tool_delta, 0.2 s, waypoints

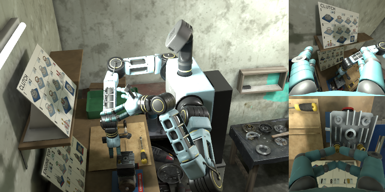R -179 1101 1132, 5 100 1, 11 0 -99, 5, tips 19 -10 109, 19 12 110, -19 7 107, -19 -7 108. L -136 666 954, -82 32 47, 41 -23 88, 112, tips 19 66 131, 19 -66 131, -19 -66 131, -19 66 131. Base. Camera 1305, -2 55 83, 100 3 0

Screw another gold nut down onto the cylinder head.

R499500504500500500495t500503498i500495497m500498499r500501500 L500500500500500500500 B500500500
